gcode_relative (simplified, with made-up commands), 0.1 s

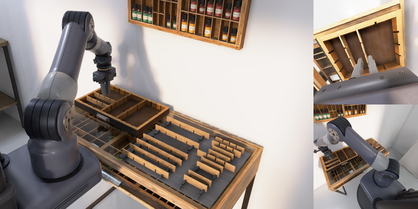R 577 308 60, 0 0 -100, 100 -1 0, 17. Base. Camera -343 -670 780, 70 50 -51, 60 -80 3

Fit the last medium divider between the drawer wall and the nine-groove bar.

G91 G1 X-2.1 Y-16.9 Z0.3
